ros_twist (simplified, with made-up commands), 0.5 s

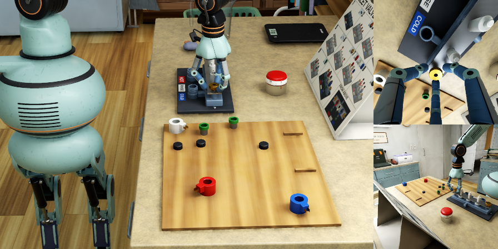R -223 -496 938, 0 -2 -100, 10 -99 2, 35, tips 0 -26 147, 22 12 147, -22 12 146. Base. Camera -1763 -421 1697, 87 0 -50, -1 -100 -2

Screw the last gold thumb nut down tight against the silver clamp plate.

twist: {linear: {x: -0.001, y: 0.000, z: 0.000}, angular: {x: 0.00, y: 0.00, z: 0.05}}
gripper: {position: 0.025}
thumb: {thumb_x: 0.000, thumb_y: 0.010, thumb_z: 0.000}
index: {index_x: -0.010, index_y: -0.005, index_z: 0.000}
middle: {middle_x: 0.008, middle_y: -0.004, middle_z: 0.000}
cmd_vel: {linear: {x: 0.000, y: 0.000}, angular: {z: 0.000}}
